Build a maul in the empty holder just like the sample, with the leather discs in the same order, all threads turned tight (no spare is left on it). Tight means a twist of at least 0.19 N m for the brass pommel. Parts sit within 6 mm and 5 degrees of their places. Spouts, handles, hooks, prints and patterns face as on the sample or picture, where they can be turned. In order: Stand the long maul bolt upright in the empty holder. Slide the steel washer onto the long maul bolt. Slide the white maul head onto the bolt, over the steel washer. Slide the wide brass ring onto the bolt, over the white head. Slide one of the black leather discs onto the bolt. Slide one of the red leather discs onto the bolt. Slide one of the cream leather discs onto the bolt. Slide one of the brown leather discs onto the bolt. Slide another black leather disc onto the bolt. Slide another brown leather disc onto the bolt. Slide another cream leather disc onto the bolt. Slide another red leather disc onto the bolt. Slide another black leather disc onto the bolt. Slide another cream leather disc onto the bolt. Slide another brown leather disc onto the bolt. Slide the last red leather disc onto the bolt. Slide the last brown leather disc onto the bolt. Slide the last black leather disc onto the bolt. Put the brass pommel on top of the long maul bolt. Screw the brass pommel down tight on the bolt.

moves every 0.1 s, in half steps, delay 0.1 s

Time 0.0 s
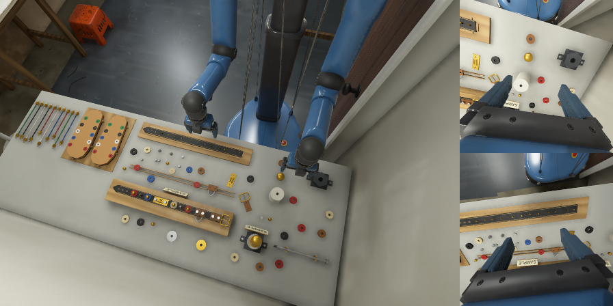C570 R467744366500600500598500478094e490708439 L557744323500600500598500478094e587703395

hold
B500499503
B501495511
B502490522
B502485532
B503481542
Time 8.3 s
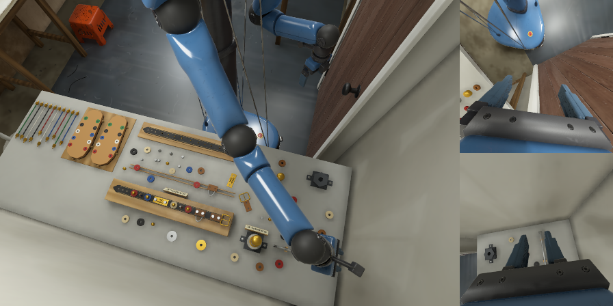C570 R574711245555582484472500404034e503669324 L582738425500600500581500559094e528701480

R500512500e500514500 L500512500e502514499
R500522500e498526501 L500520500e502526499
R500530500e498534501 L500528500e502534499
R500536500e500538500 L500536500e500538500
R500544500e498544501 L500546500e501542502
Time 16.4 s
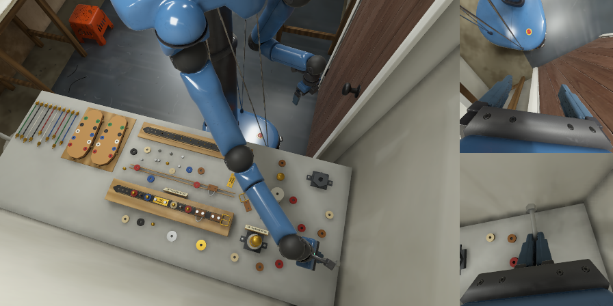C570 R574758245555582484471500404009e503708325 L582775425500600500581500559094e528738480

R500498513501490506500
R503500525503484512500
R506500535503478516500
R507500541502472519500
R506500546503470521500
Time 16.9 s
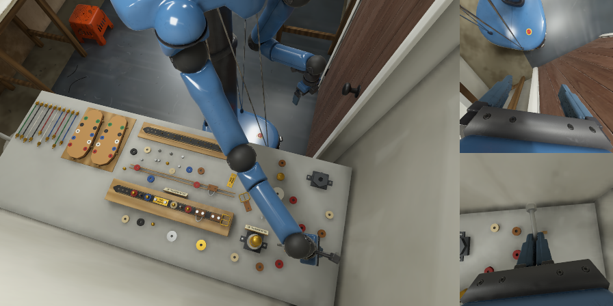C570 R575759251549587492485499401009e505706324 L582775425500600500581500559094e528738480

R507502548502468523500
R506500546501468521500
R506500544500468522500
R505502542498470523500
R507500543497470521500
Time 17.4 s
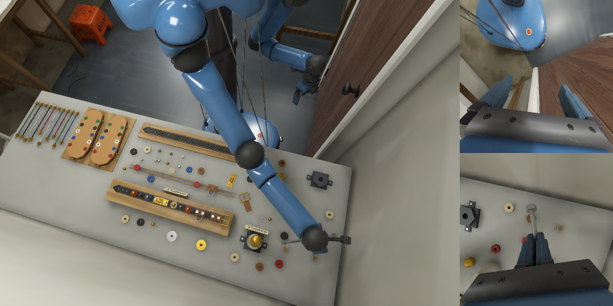C570 R577760263530595505516500401009e512702325 L582775425500600500581500559094e528738480

R506500544494470520500
R505500542493468521500
R505502542493468521500
R506500539492470520500
R506500539492470520500
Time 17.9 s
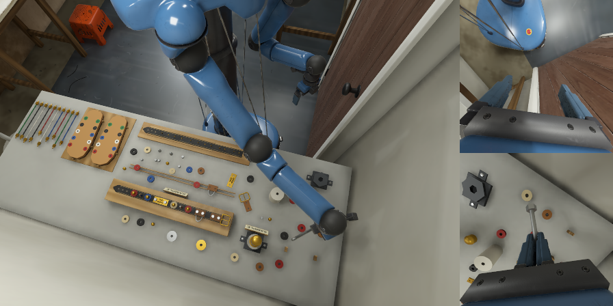C570 R578760275509600504544500410009e519702331 L582775425500600500581500559094e528738480

R507500539490470520500
R507500539489470519500
R507500539488468517500
R507500539485468516500
R507502539484470517500
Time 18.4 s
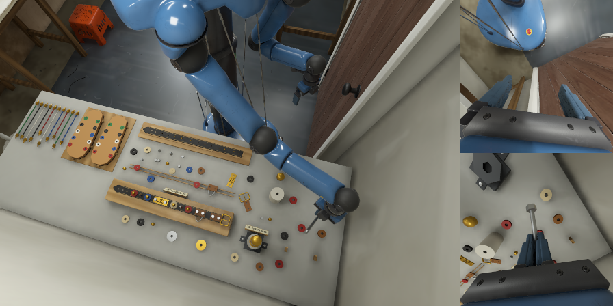C570 R580760284493600494566500425009e524707340 L582775425500600500581500559094e528738480

R508500536485470514500
R510500535484468512500
R510500535482468513500
R511500537481470511500 L500500500
R510498535481470511500
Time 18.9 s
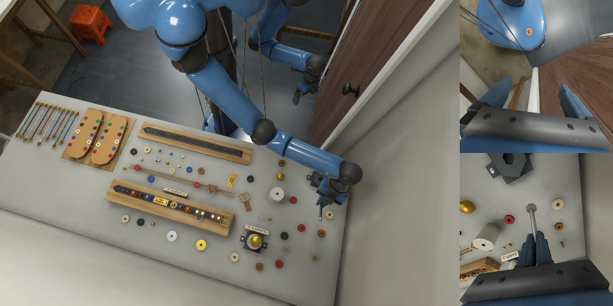C570 R583761295484595473587500451009e525715352 L582775425500600500581500559094e528738480

R510498535480470510500
R513498536479470508500
R513500536479468508500
R515498535480468505500
R515496535479470503500
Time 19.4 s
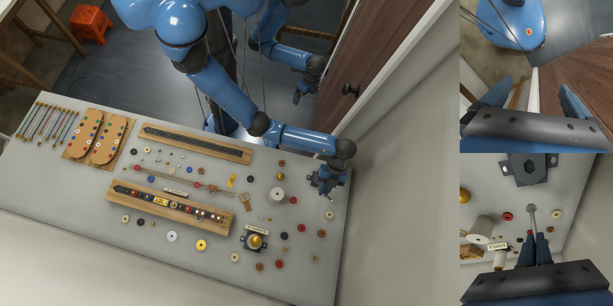C570 R586761305489586451598500478009e521724365 L582775425500600500581500559094e528738480

R515496535479470501500
R515496535479468501500
R514494533479468501500
R516496532478470500500
R516498534479470497500
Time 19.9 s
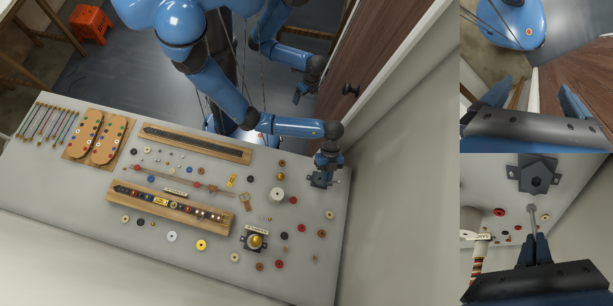C570 R590760315505574433600500508009e513732375 L582775425500600500581500559094e528738480

R516502534479468497500
R515506531478470495500
R514518524481474493500
R511526519487478495500
R505528511492486497500
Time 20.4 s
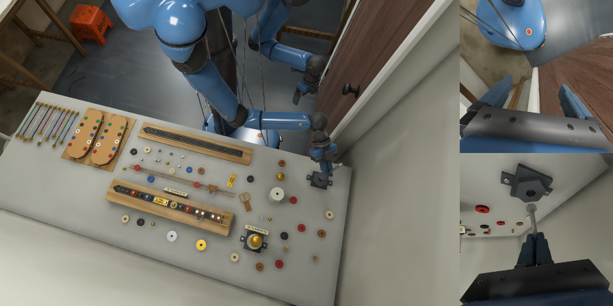C570 R594763323528560425594500534009e501739382 L582775425500600500581500559094e528738480

R502526504
R500514500499498498500
hold
hold
hold
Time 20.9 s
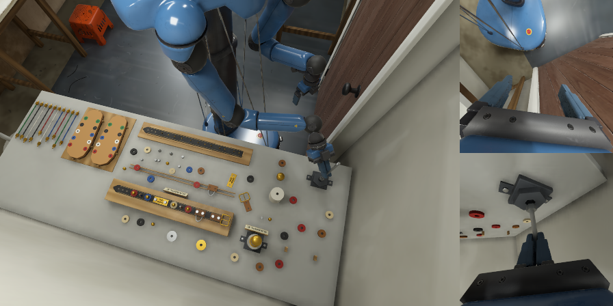C570 R594767324532557425592500539009e498741383 L582775425500600500581500559094e528738480

hold
R500500500
R500502500500502500500
R500504500
R498504501500502500500
R498504501
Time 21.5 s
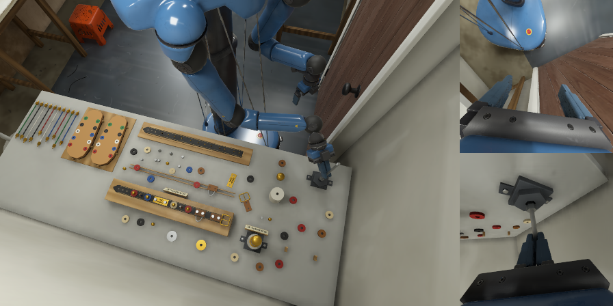C570 R594768324531558424593500538009e498740383 L582775425500600500581500559094e528738480

R501506502
R501508502
R500508500
R498510501
R498510501
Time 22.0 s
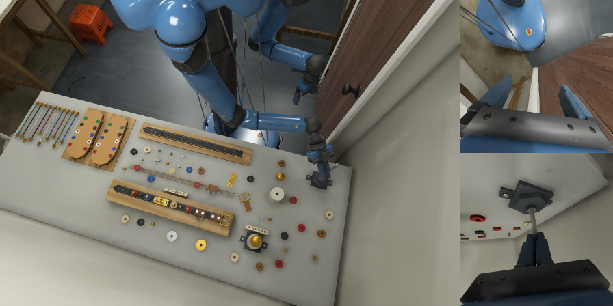C570 R594770324531558424593500538009e498740383 L582775425500600500581500559094e528738480

R500506500
R500502500
R500502500500502500517
hold
hold
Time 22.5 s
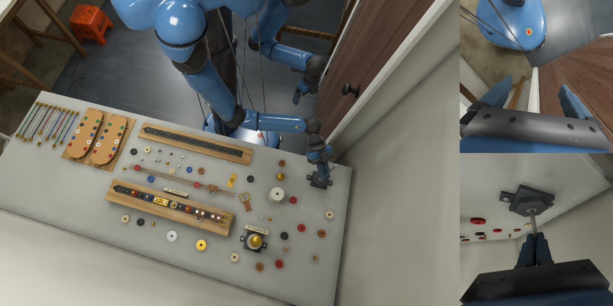C570 R594771324530558424593500537009e498740383 L582775425500600500581500559094e528738480

hold
hold
hold
hold
hold
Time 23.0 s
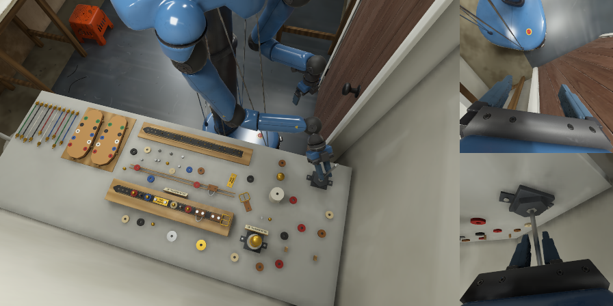C570 R594772324530558424593500537026e498740383 L582775425500600500581500559094e528738480

hold
hold
hold
hold
hold
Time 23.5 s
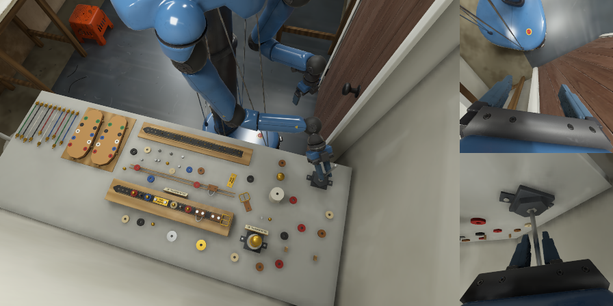C570 R594772324530558424593500537026e498740383 L582775425500600500581500559094e528738480

hold
hold
hold
hold
R494494512
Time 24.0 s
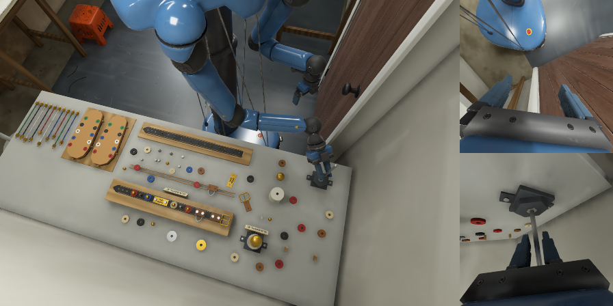C570 R594772324530558424593500537026e498740383 L582775425500600500581500559094e528738480

R490490525500500500529
R487486537
R481482540501502502500
R477484531504510503500
R468488513508518503500
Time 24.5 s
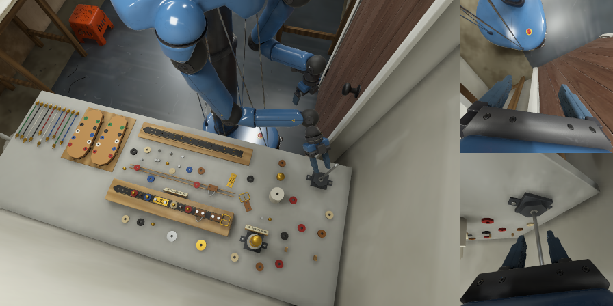C570 R590768332529558424593500536050e495742386 L582775425500600500581500559094e528738480

R450488493512526503500
R430490474517532503500
R418492459517534503500
R413492449517534503500
R410494441518534500500
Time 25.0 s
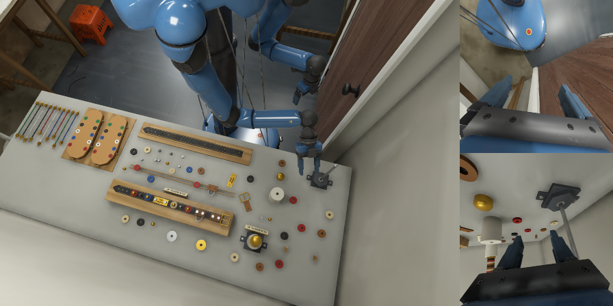C570 R573766326507569428600500509055e493742385 L582775425500600500581500559094e528738480

R408494438518534500500
R407496436517534498500
R409498435517534498500
R411502434516534497500
R413502435516532497500
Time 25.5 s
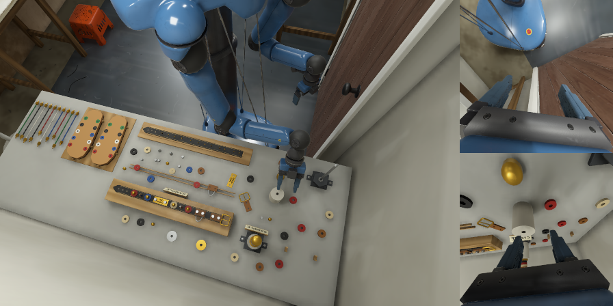C570 R548765308487580442597500477055e489743379 L582775425500600500581500559094e528738480

R413504435515532495500
R413506435514532493500
R412510438516532492500
R415510439516532492500
R417510442515534490500
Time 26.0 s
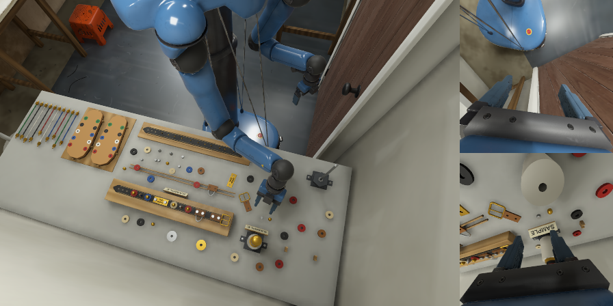C570 R525767290477589461586500449055e487741369 L582775425500600500581500559094e528738480

R419512446514534489500
R420512450515532486500
R422512453515530484500
R424512457513530485500
R425512460513532485500
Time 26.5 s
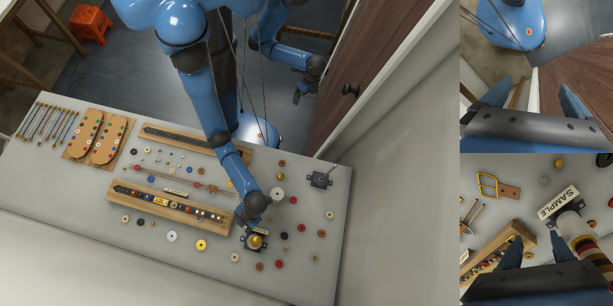C570 R503771275480596482566500425055e483738356 L582775425500600500581500559094e528738480

R428510466514532482500
R431510471513530481500
R432510475510530480500
R432508479507530479500
R434508483507528479500
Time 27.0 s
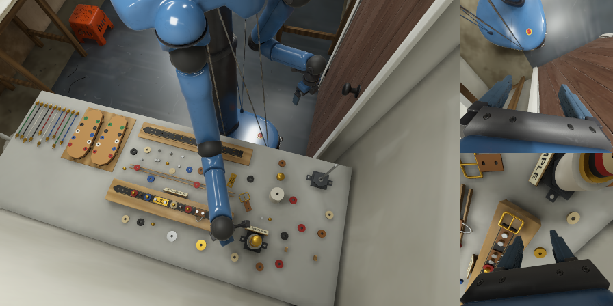C570 R483774266495600498541500409055e475734345 L582775425500600500581500559094e528738480

R436506486507528477500
R438506492506528475500
R437506495504528476500
R438504496504528476500
R439504498503528474500
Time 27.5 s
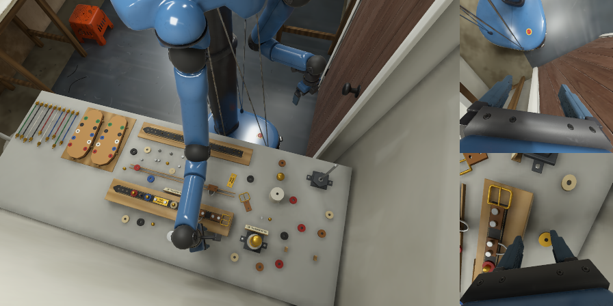C570 R466776263518598502515500401055e464732341 L582775425500600500581500559094e528738480

R440504500501528475500
R443504501499528476500
R444502503497528475500
R444502503496528473500
R444506505496526473500
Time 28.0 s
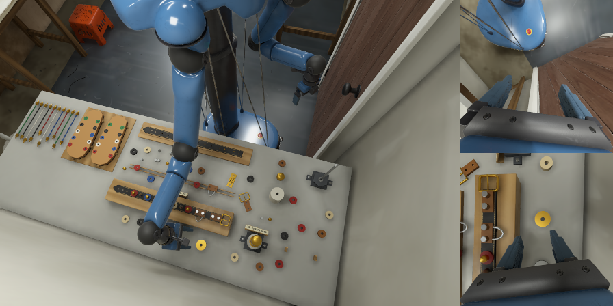C570 R449777263542591494488499401055e452731341 L582775425500600500581500559094e528738480

R447506505494526474500
R448508507492526475500
R452510507491526476500
R458514505491526478500
R467518505490522480500
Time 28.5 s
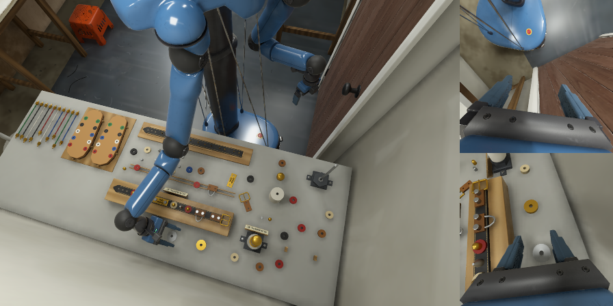C570 R435779264559577476464499407055e442731346 L582775425500600500581500559094e528738480

R479518503493516486500
R491514500496510491500
R497508499
hold
hold
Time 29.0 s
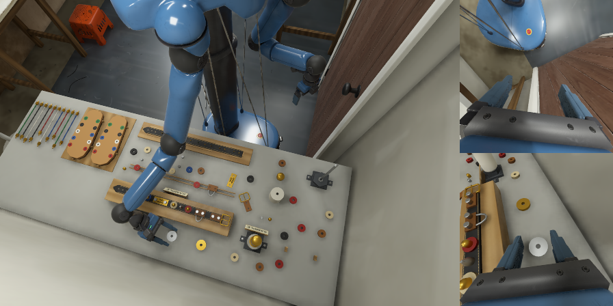C570 R431783265564569466454500411055e439732350 L582775425500600500581500559094e528738480

hold
hold
R503510501500502500500
R503522501
R503526501
R500522500
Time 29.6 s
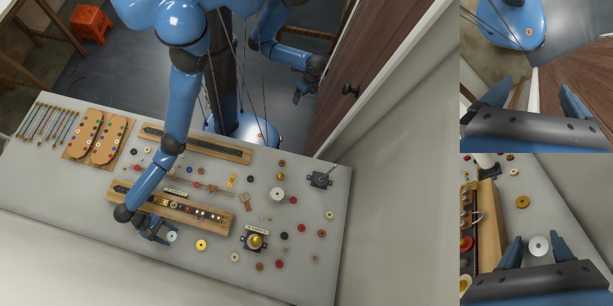C570 R432786265563569466453500412055e440732350 L582775425500600500581500559094e528738480

R500514500
R499506498
R500502500
hold
R501500502500500500479
hold
R500500500
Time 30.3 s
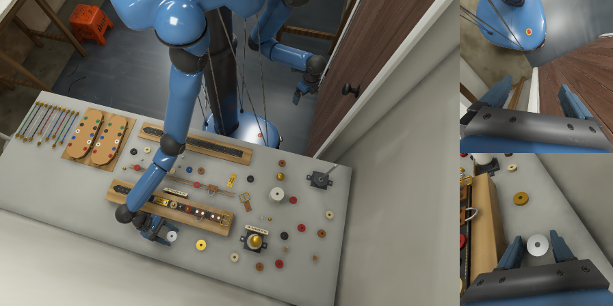C570 R432789265563569466453499412055e439732349 L582775425500600500581500559094e528738480

hold
hold
hold
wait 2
R500486500
R505472502500498500500
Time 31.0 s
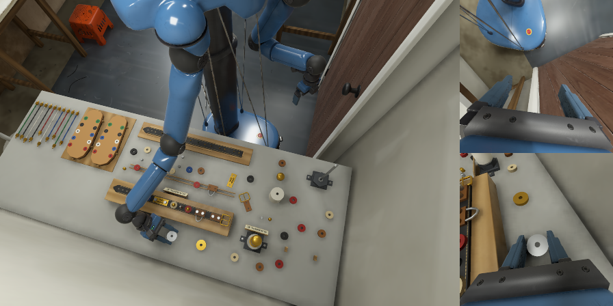C570 R432788265563569466453500412043e439732349 L582775425500600500581500559094e528738480

R528456511500494500500
R554444521500492500500
R578442529501490497500
R589448533501490497500
R594454535499490498500
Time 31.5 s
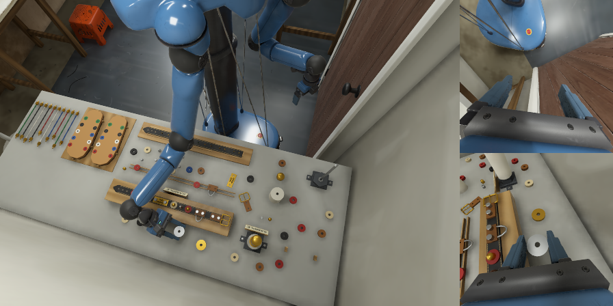C570 R445775270565570470459500409043e446736355 L582775425500600500581500559094e528738480

R599458535499490498500
R599460535501490497500
R599462535502490499500
R600464536500490500500
R599466535499492498500
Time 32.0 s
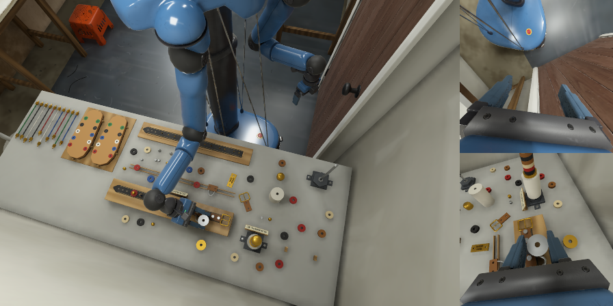C570 R471764280567570476467500406043e458742366 L582775425500600500581500559094e528738480

R599466535499492498500
R599466535499492498500
R599466535501492497500
R599468535502490499500
R601468534500490500500
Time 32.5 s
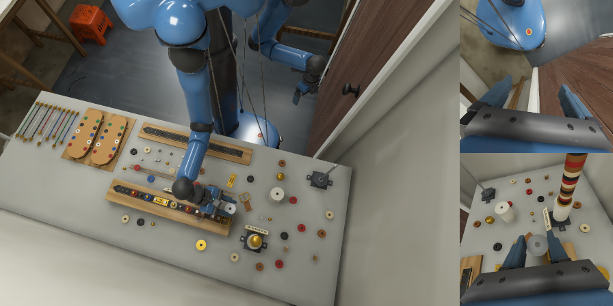C570 R499755290569569481474500403043e465745374 L582775425500600500581500559094e528738480

R601468534499492498500
R598466533499492498500
R598466533500492500500
R601466534500492500500
R601466534501490497500
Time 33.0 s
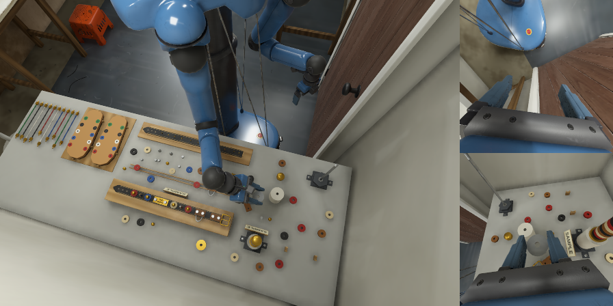C570 R526746300570570487482500402043e470745376 L582775425500600500581500559094e528738480

R600466532501490497500
R598464533500492500500
R598462533500492500500
R598462533500492500500
R598462533500492500500
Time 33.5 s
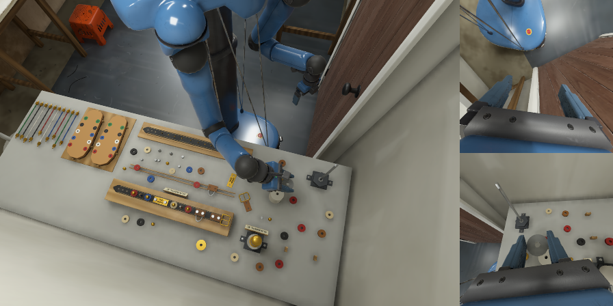C570 R553737310571570493490500401043e478743371 L582775425500600500581500559094e528738480

R598462533499492498500
R598464533499490498500
R599464535500490500500
R599468535500492500500
R595474532502492499500
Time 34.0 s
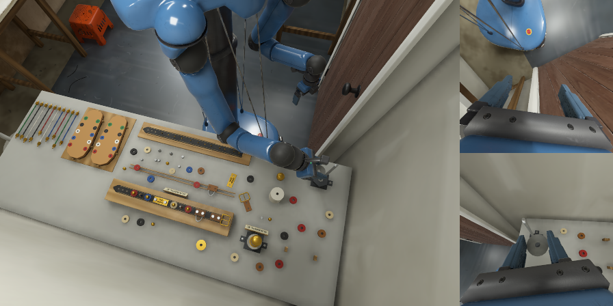C570 R581727320571570499498500400043e493738363 L582775425500600500581500559094e528738480

R577492527501492497500
R554510521499492498500
R527522509
R507522501
R497514499
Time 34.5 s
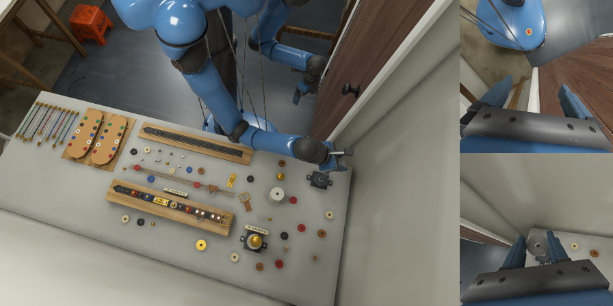C570 R596728326572570503504500400043e503734363 L582775425500600500581500559094e528738480

hold
hold
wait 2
R500500500
R501502502
R501504502
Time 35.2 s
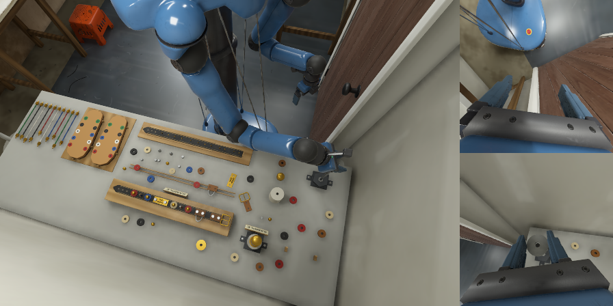C570 R596729325572569503504500400043e502735363 L582775425500600500581500559094e528738480

R500506500
R500506500
R500506500
hold
hold
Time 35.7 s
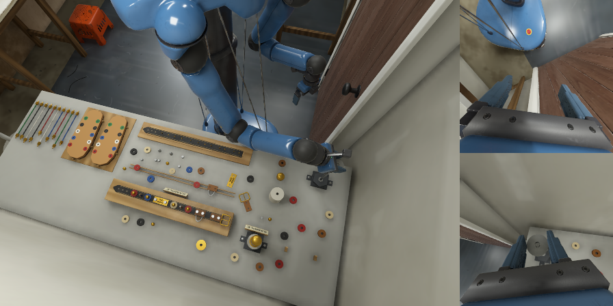C570 R596731326572569503504500400043e501735364 L582775425500600500581500559094e528738480

hold
R500508500
R500522500
R498546501
R498566501
R500580500
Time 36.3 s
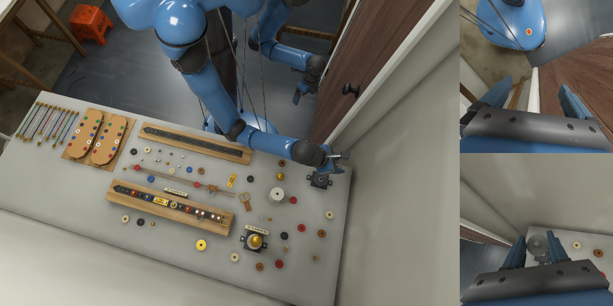C570 R596737326572569503504500400043e499737365 L582775425500600500581500559094e528738480

R500586500
R498590501
R498590501
R498590501
R500588500
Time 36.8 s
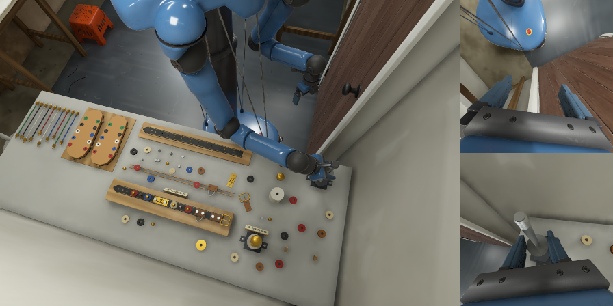C570 R596761326572569503504500400043e492740370 L582775425500600500581500559094e528738480

R498582501
R497570499
R497550499
R500530500500502500500
R500516500
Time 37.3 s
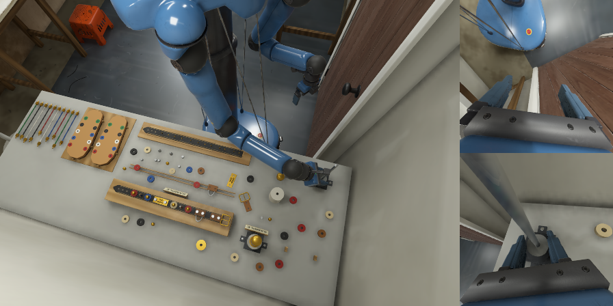C570 R596781326572569503504500400043e490741372 L582775425500600500581500559094e528738480

R500508500500500500510
hold
hold
hold
hold
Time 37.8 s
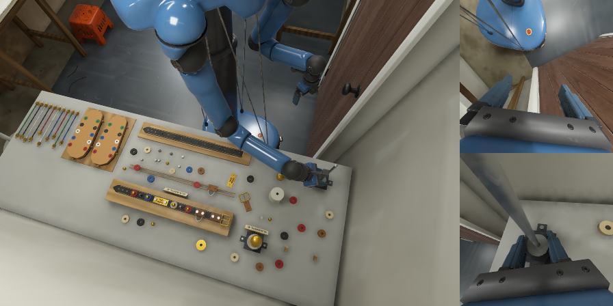C570 R596783325572569503504500400048e490741372 L582775425500600500581500559094e528738480

hold
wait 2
R489496501
R476490501500500500519
R458484500
R444478498
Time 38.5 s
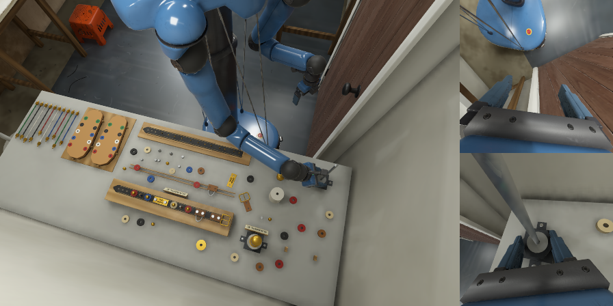C570 R594782325572569503503500400053e488742373 L582775425500600500581500559094e528738480

R428472488
R419466479
R415464472
R416466463
R414466459
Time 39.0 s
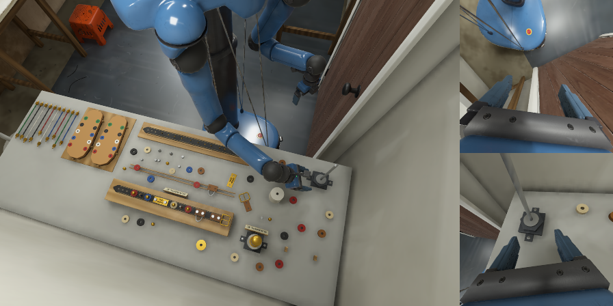C570 R574774321572569502503500400072e478745378 L582775425500600500581500559094e528738480

R415468461
R418464464499500503500
R425462465
R439476470
R455496475
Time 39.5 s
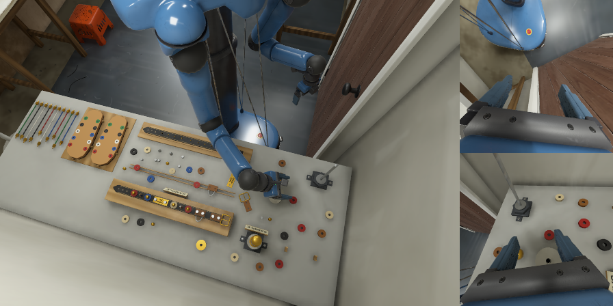C570 R551765311572570502503500400072e473745378 L582775425500600500581500559094e528738480

R473512486
R490520494
R497514499
hold
hold
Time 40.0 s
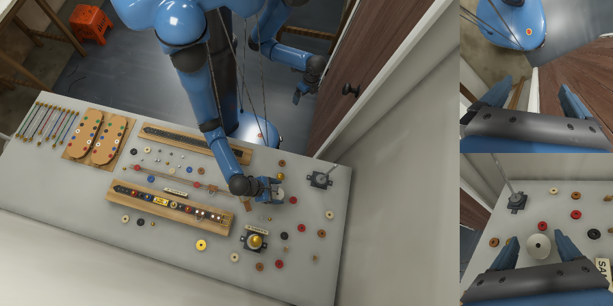C570 R545767307571570502504500400072e472745377 L582775425500600500581500559094e528738480

hold
hold
R502506499
R503516501501500497500
R503526501
R500534500
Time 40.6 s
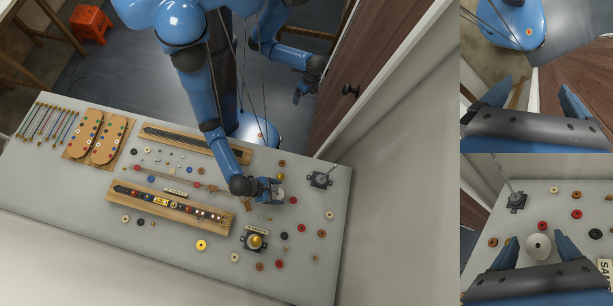C570 R545769307572569503504500400072e472745377 L582775425500600500581500559094e528738480

R500530500
R500520500
R500510500
R498506501
hold
